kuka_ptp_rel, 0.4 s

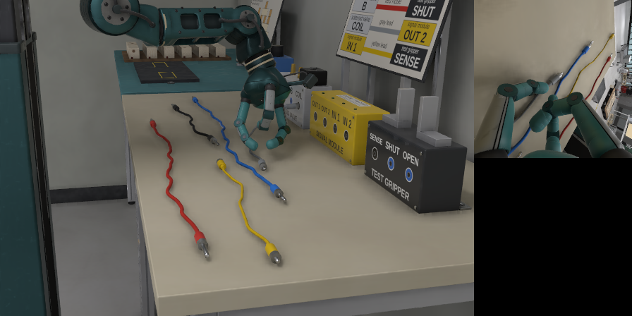R joints -14 -7 97 -24 -71 159, 346 -64 861, -18 -64 -75, -83 -30 46, 22, tips 0 -18 146, -19 -11 99, -17 10 153. Torso joints 811. Base. Camera 65 -1067 1145, 21 93 -29, 98 -22 1

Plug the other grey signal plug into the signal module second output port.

PTP_REL {A1 6.54, A2 -3.63, A3 0.33, A4 3.26, A5 6.74, A6 -9.29}
GRIP(22.0)
